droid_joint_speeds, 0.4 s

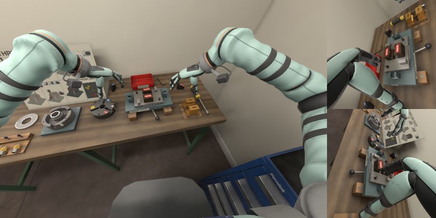R joints 72 64 -42 114 119 -83 20, 463 -123 210, 0 0 -100, 39 92 0, 81, tips 13 -10 103, 18 89 104, 3 90 105. L joints 62 60 -28 114 108 -97 42, 491 163 209, 0 0 -100, -69 72 0, 81, tips 13 10 103, 18 -89 104, 3 -90 105. Torso joints 233. Base. Camera 146 -8 509, 61 -7 -79, -9 -100 1

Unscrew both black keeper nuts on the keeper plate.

[0.00, 0.00, 0.00, 0.00, 0.00, 0.00, 0.00, 0.00, 0.000, 0.000, 0.000, 0.000, 0.000, 0.000, 0.000, 0.000, 0.000, 0.04, -0.07, -0.01, -0.07, 0.13, -0.02, -0.25, 0.00, 0.000, 0.000, 0.000, 0.000, 0.000, 0.000, 0.000, 0.000, 0.000, 0.000, 0.000, 0.000, 0.000]
